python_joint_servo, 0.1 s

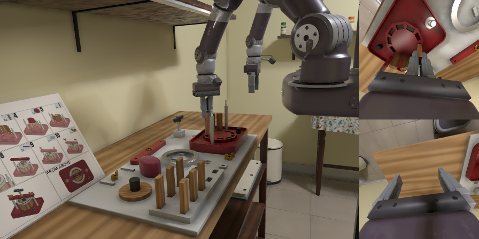R joints 43 23 21 108 0 28 -43, 323 -433 1029, 0 0 -100, 0 100 0, 94. L joints -32 37 23 85 0 34 -22, 430 -44 984, 1 0 -100, 81 58 0, 11. Torso joints 815. Base. Camera 80 936 1222, 42 -88 -24, -91 -42 -5
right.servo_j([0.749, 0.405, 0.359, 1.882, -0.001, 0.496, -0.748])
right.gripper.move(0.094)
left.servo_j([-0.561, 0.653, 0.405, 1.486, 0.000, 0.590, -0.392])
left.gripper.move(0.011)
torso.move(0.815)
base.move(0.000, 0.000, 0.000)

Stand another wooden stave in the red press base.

left.servo_j([-0.563, 0.660, 0.403, 1.480, -0.003, 0.596, -0.379])
left.gripper.move(0.000)
